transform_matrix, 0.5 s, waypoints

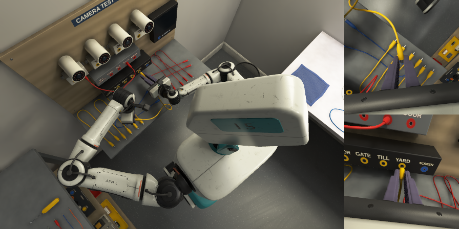R 621 -19 83, 93 11 -34, 12 -99 1, 13. L 416 180 133, 0 0 -100, -79 61 0, 12. Base. Camera 79 235 1038, 25 -24 -94, -60 -80 4
right matrix: 0.337 0.120 0.934 0.621 0.046 -0.993 0.111 -0.019 0.941 0.005 -0.340 0.083; gripper: 0.013
left matrix: -0.614 -0.789 0.001 0.416 -0.789 0.614 0.003 0.180 -0.003 0.001 -1.000 0.133; gripper: 0.012
base: 0.000 0.000 0.000

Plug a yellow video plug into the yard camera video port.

right matrix: 0.335 0.122 0.934 0.636 0.035 -0.993 0.116 -0.017 0.942 -0.006 -0.337 0.083; gripper: 0.000
left matrix: -0.614 -0.789 0.000 0.416 -0.789 0.614 0.003 0.180 -0.002 0.001 -1.000 0.133; gripper: 0.000
